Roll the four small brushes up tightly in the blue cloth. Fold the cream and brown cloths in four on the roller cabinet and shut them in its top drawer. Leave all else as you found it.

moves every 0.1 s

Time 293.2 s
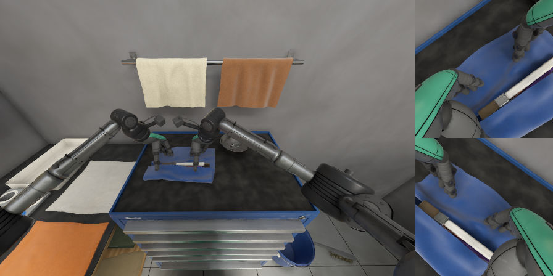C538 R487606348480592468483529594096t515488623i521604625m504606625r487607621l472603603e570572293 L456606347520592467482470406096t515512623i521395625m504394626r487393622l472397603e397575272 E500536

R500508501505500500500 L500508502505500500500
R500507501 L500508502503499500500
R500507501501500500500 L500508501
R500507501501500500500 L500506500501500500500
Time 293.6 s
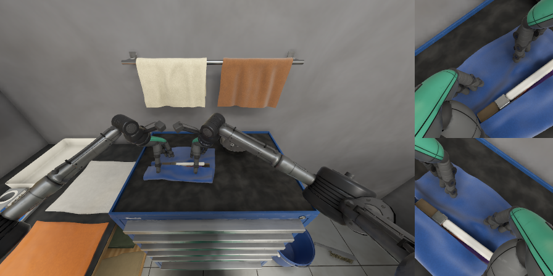C538 R487609348480593470483526595096t515488623i521604625m504606625r487607621l472603603e571574292 L455609348520593470483474405096t515512623i521395625m504394626r487393622l472397603e396576270 E500536

R500506500 L500505500
R500503500 L500504500
hold
hold
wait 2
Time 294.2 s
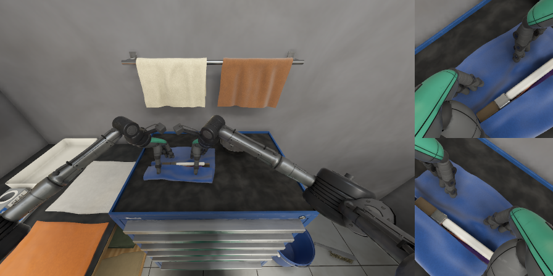C538 R487611348480594471483526595096t515488623i521604625m504606625r487607621l472603603e571574292 L455610348520593471482474405096t515512623i521395625m504394626r487393622l472397603e396577270 E500536

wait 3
R500501500 L500500499
R500502499 L500501499
L501502499
R500502499
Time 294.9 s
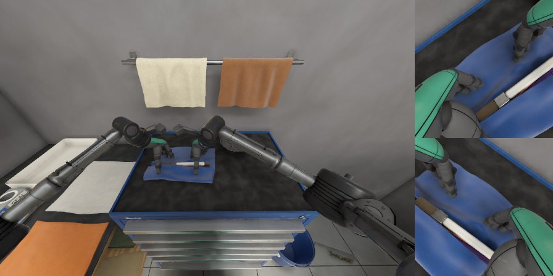C538 R487611348480594471483526595096t515488623i521604625m504606625r487607621l472603603e571574291 L455611348520594471482474405096t515512623i521395625m504394626r487393622l472397603e396577269 E500536

Rr500500501 L501502499
R500502499500500500500
Rm500501500 Lr501500500
hold
